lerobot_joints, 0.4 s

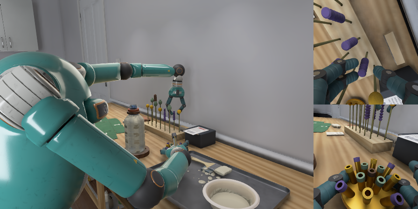R joints 57 13 -57 69 117 -24 3, 473 223 33, 13 97 -22, 98 -10 15, 72, tips 0 -32 147, 12 75 147, -12 39 147. L joints 84 69 -66 58 -87 93 -1, 555 458 144, -10 -1 -100, 99 -14 -9, 22, tips 0 20 145, 12 -19 146, -12 -19 146. Torso joints 457. Base. Camera 211 -711 447, 20 96 -21, 98 -21 -3
{"right_j1.pos": 57.3, "right_j2.pos": 13.3, "right_j3.pos": -57.0, "right_j4.pos": 68.8, "right_j5.pos": 116.8, "right_j6.pos": -24.0, "right_j7.pos": 2.6, "right_grip.pos": 57, "right_thumb_x.pos": 0.0, "right_thumb_y.pos": -32.3, "right_thumb_z.pos": 146.8, "right_index_x.pos": 11.5, "right_index_y.pos": 74.8, "right_index_z.pos": 146.5, "right_middle_x.pos": -11.5, "right_middle_y.pos": 38.9, "right_middle_z.pos": 146.9, "left_j1.pos": 84.4, "left_j2.pos": 69.2, "left_j3.pos": -66.5, "left_j4.pos": 57.6, "left_j5.pos": -86.6, "left_j6.pos": 93.3, "left_j7.pos": -1.0, "left_grip.pos": 17, "left_thumb_x.pos": 0.0, "left_thumb_y.pos": 20.2, "left_thumb_z.pos": 145.4, "left_index_x.pos": 11.5, "left_index_y.pos": -19.1, "left_index_z.pos": 146.1, "left_middle_x.pos": -11.5, "left_middle_y.pos": -18.6, "left_middle_z.pos": 146.5, "t1.pos": 456.7, "forward.pos": 0.0, "left.pos": 0.0, "turn_left.pos": 0.0}

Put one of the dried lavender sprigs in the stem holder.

{"right_j1.pos": 57.2, "right_j2.pos": 13.3, "right_j3.pos": -57.0, "right_j4.pos": 68.8, "right_j5.pos": 116.7, "right_j6.pos": -24.0, "right_j7.pos": 2.6, "right_grip.pos": 45, "right_thumb_x.pos": 0.0, "right_thumb_y.pos": -17.3, "right_thumb_z.pos": 143.7, "right_index_x.pos": 11.5, "right_index_y.pos": 74.7, "right_index_z.pos": 146.6, "right_middle_x.pos": -11.5, "right_middle_y.pos": 19.2, "right_middle_z.pos": 143.6, "left_j1.pos": 84.4, "left_j2.pos": 69.3, "left_j3.pos": -66.5, "left_j4.pos": 57.6, "left_j5.pos": -86.5, "left_j6.pos": 93.3, "left_j7.pos": -1.0, "left_grip.pos": 6, "left_thumb_x.pos": 0.0, "left_thumb_y.pos": 11.7, "left_thumb_z.pos": 145.4, "left_index_x.pos": 11.5, "left_index_y.pos": -12.5, "left_index_z.pos": 146.2, "left_middle_x.pos": -11.5, "left_middle_y.pos": -10.3, "left_middle_z.pos": 146.5, "t1.pos": 456.7, "forward.pos": 0.0, "left.pos": 0.0, "turn_left.pos": 0.0}
